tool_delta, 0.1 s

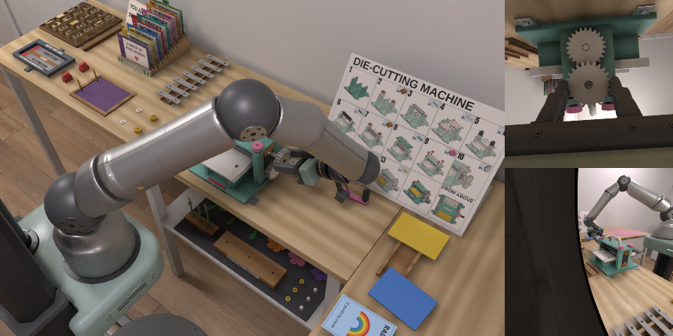R 39 873 811, -69 46 56, -63 0 -78, 50. Camera 981, -4 74 67, 100 5 0

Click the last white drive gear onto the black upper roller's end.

R497499505500500500490
